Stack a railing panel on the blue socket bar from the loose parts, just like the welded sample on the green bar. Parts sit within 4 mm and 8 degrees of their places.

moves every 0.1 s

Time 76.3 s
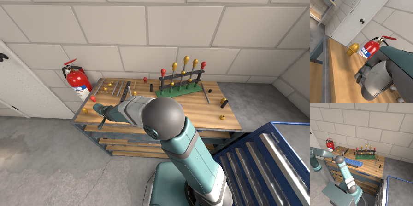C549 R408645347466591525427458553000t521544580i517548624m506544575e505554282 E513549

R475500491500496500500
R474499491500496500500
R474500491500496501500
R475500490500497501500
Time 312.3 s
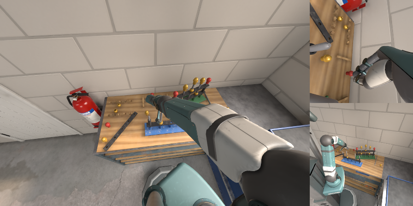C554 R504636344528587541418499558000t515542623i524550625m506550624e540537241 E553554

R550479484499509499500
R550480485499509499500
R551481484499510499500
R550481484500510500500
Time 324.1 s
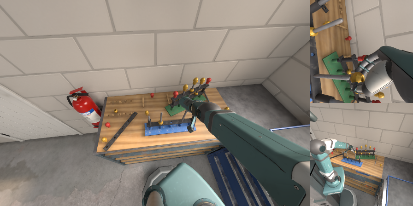C554 R547624328539587530440500580023t514525624i524562625m506563625e551532215 E553554

hold
R500504500499500500500
R500509500
R500512501
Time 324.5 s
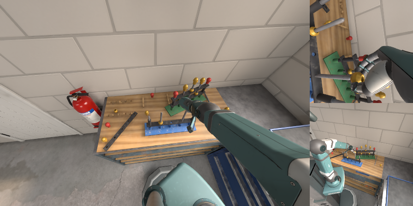C554 R547626328539587529440500580023t514525624i524562625m506563625e551532217 E553554

R500514500
R500519500
R500527500
R500536500
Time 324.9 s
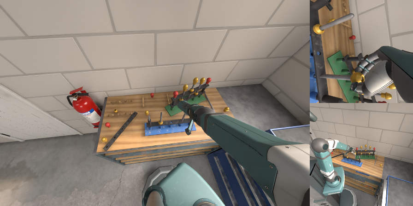C554 R547633328539587529440500580023t514525624i524562625m506563625e551532223 E553554

R500541500
R500543499
R500542500
R500538500
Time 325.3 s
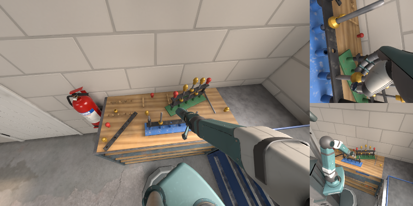C554 R547652328539587529440501580023t514525624i524562625m506563625e550535237 E553554

R500532500
R500523499t501513497
R499514499
R499506499
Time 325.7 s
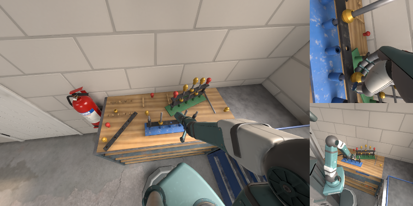C554 R547662328539587529440500580023t514525624i524562625m506563625e549539247 E553554

hold
hold
R500500500t501510498i499497499m500494498
Rt500503499i500499499m500498499
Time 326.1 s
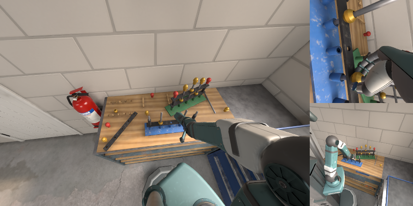C554 R547663328539587529440500580023t515525624i524562625m506563625e549539248 E553554

Rt500499500i500501500m500501500
Rt500497500i500503500m500503500
Rt500495500i500505500m500505500
Rt500491500i500512500m500512500
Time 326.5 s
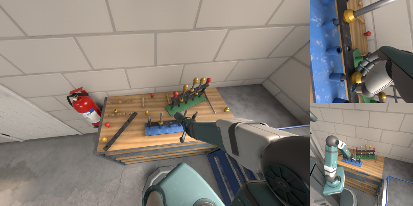C554 R547663328539587529440500580029t515522624i524565625m506566625e549539248 E553554

Rt500494500m500510500
Rt500499500m500506500
hold
hold
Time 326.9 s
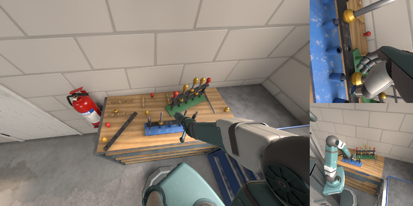C554 R547663328539587529440500580043t515518624i524575625m506575625e549539248 E553554

R500499499
R496496496500499500500
R491493493500497500500
R485489489500496500500
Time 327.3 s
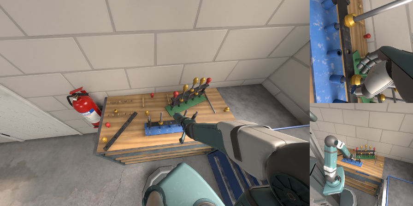C554 R544661326539587530438500578042t515518624i524575625m506575625e549538245 E553554

R483487487500495500500
R485489488500496500500
R489492491499497500500
R493496496
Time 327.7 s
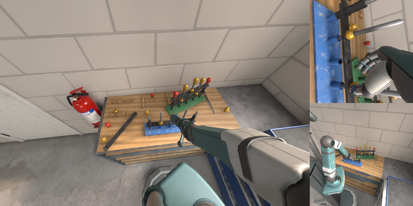C554 R539657322537587532434501575042t515518624i524575625m506575625e548535238 E553554

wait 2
R500500500
hold
Rt501497501i499504502m500496498
Rt500488501i496514502m499483487
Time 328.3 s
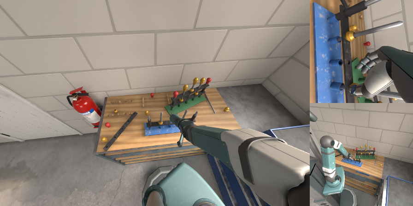C554 R538657322537588531434501575044t515517625i524578626m506573624e548535237 E553554

Rt500477501i495521501m499470468
Rt500474498i495525497m500474458
Rt500480497i494517496m501486464
Rm501497484
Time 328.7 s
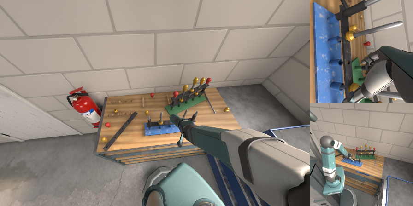C554 R538657322537588531434501575066t515492624i518602625m506544583e548535237 E553554

Rt500496499i497503499m500498493
Rm500500496
hold
hold
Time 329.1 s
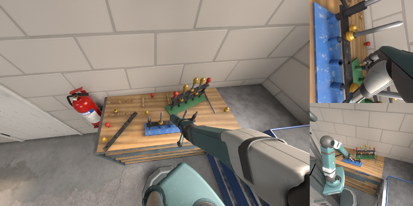C554 R538657322537588531434501575072t515488623i515606624m506543575e548535237 E553554

R500490500t500505502i500495502
R498479501500500500500t500511502i500489502
R491468503499500502500t500512501i500489501
R482462505498500504500t500512500i500488497
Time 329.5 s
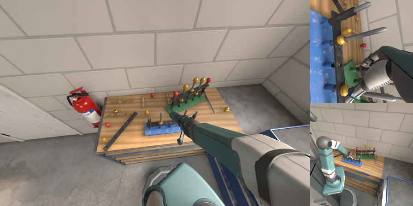C554 R537649322536588531434501575059t515496625i515595626m506544575e549534231 E553554

R475457508497501506500i500490492
R469455508496501507500i500486483
R460463505496499507500t500500497i501488485
R451475500496498507500t501505494i501492490
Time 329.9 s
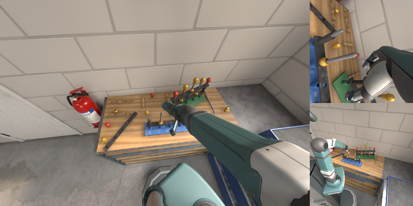C554 R521631325527593526434498575041t515504624i516577609m506544575e549532222 E553554

R446491495496496507500t501511486
R444504491497495506500t500511484
R444513489497494506500t500509487i500499500
R444520488497494505500t499498503i500497499m500500499
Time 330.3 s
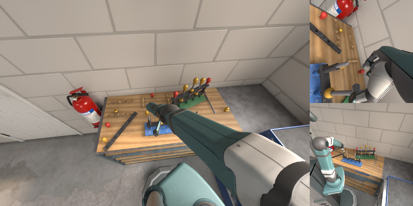C554 R502632322518596523429496571028t516516609i516575608m506544575e546533225 E553554

R445524489498493504500t500497503i500499500
R446528491498493504500t500502498
R447531494497494503500i500501500
R448533496497495503500t500504495i500501500m500500501
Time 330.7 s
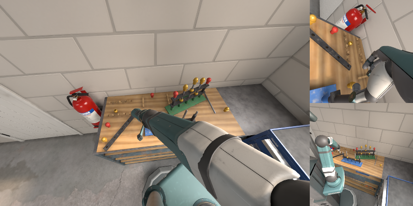C554 R477644319511597520423496563026t516518608i516574607m506544574e537536236 E553554

R450535499497495502500
R452537501497495502500
R453539502497496501500
R454540503497496501500
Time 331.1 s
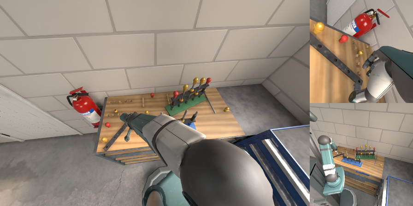C554 R458659320509598515419499559026t516519607i516575607m506544575e522545248 E553554

R456540505498497501500
R459539505498497501500
R464535504
R473530503499498500500
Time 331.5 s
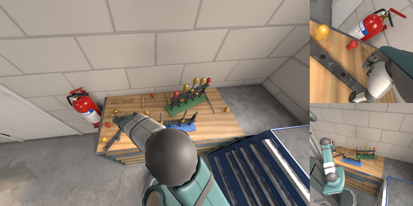C554 R444673322509599513417500556026t516519607i516575607m506544575e509557257 E553554

R484525501
R494520499
R499512499
hold
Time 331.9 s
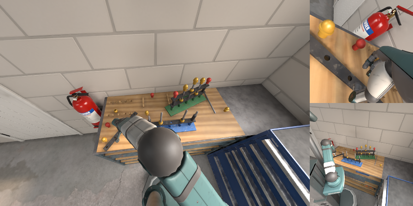C554 R440681322509599512416501555026t516519607i516575607m506544575e504564260 E553554

hold
hold
R500511500500500501500
R500522500500501501500
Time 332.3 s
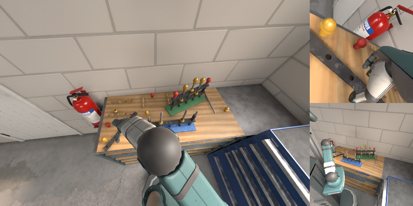C554 R439684322508599512417500555026t516519607i516575607m506544575e503565261 E553554

R500525500
R500520500
R500512499
hold
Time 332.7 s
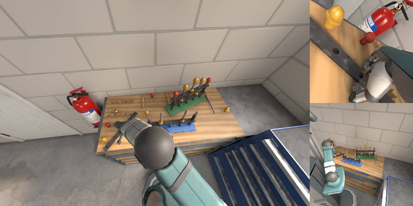C554 R439691322508599512417500556026t516519607i516574607m506544575e501570264 E553554

hold
Rt501504500i501496501
hold
Ri501495501
Rt500502500i500495500
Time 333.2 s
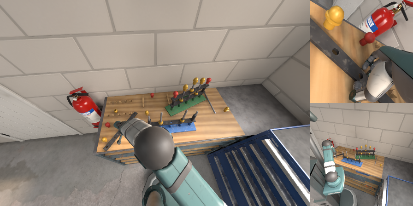C554 R439691322508599512417499556021t517522607i517572608m506544575e501570263 E553554

R501502499t499497500i500495500
Ri500495500
Ri501495500
Ri500495500
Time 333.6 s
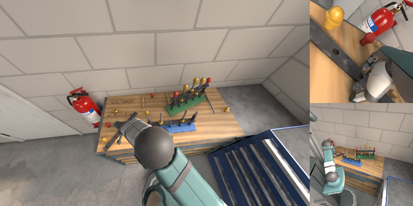C554 R439691322507599512417499556021t516519607i517568608m506544575e501570263 E553554

Ri501495500
Ri500495500
Ri501495500
Rt501504499i501497499m500500499
Rt501513496i502489494m500500497
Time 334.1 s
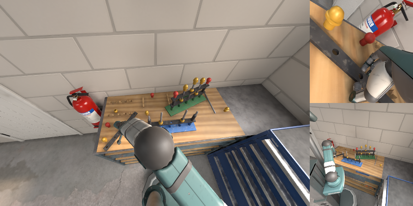C554 R439691322507599512417499556019t516520607i518564608m506543574e501570263 E553554

Rt502521493i503482489
Rt502521493i504480488m500500497
R501501499t502522491i503477487m500500497
Rm500500497
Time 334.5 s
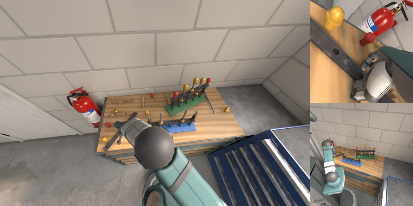C554 R439691322508599512417499556015t516524607i520564608m506544571e501570264 E553554

Rt503522490m500500497
Rm500500497
hold
Ri503476485m500500497
hold
Rm500500497
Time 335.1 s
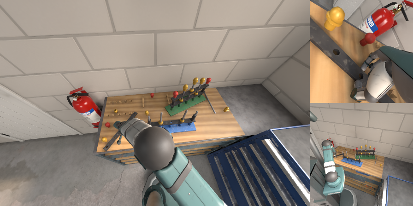C554 R439691322508599512417500556014t515525608i519565609m506544565e501570263 E553554

hold
hold
Rm500501499
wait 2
R501497501
R501491501
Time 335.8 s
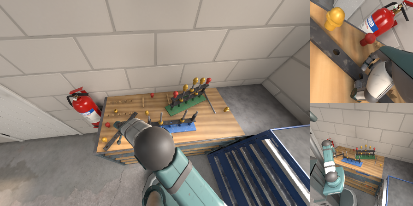C554 R439690321508599512417500556015t516525608i519564609m506545563e501569263 E553554

R501484501
R501478500
R500475500t503522488
R499478500
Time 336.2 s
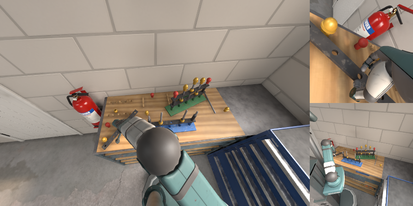C554 R439682322508599512417500556015t518524609i518564609m506545563e503565261 E553554

R499482500
R500488499
R500492499
hold
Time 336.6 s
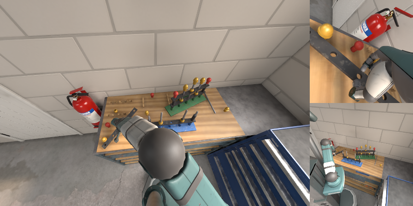C554 R439679321508599512417500556015t519524609i518564609m506545563e505562259 E553554

hold
R500492500
R501487499
R504485499500500499500t500523486
R507486499
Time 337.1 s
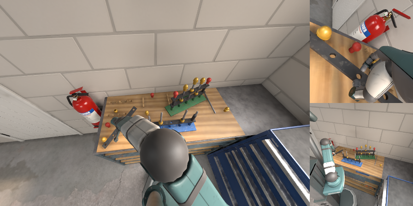C554 R440675321508599512417500555015t519524609i518564609m506545563e506560258 E553554

R509486499499500498500
R511485498498500498500
R513484498498500497500
R516484500499501497500
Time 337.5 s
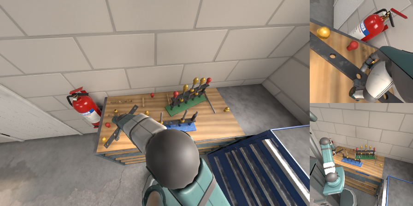C554 R444670321511599511417504556015t519525609i518564609m506545563e510556256 E553554

R519485504498502498500
R521486508498504499500
R524488515498506500500
R527490521499508500500
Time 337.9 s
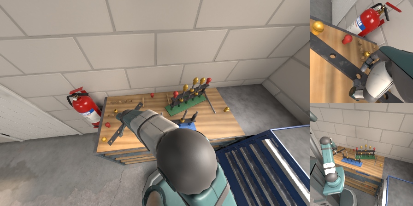C554 R453665324514599508420506560015t519525609i518564609m506545563e515552256 E553554

R529493525499510501500
R528494527499511502500
R528495528499511502500
R527496529500511502500
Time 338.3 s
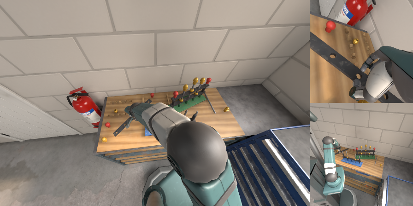C554 R464663335512599504430506571015t519525609i518564609m506545563e520552259 E553554

R527498529500511503500
R527499529500511503500t499522486
R527499530500510503500
R527499530501510503500
